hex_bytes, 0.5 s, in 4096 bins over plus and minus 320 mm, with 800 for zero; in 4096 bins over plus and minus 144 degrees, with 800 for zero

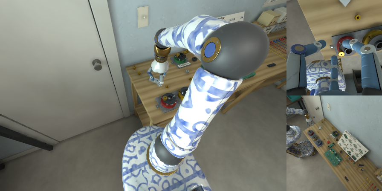R 86 521 475, 1 100 1, 94 -1 -34, 44, tips 0 -30 146, 26 15 147, -26 15 147. Base. Head -22 55. Camera 676, 0 82 57, 100 0 0

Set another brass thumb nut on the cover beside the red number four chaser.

96767D7FD801803509B0C800800800800800800800800800800800800800800
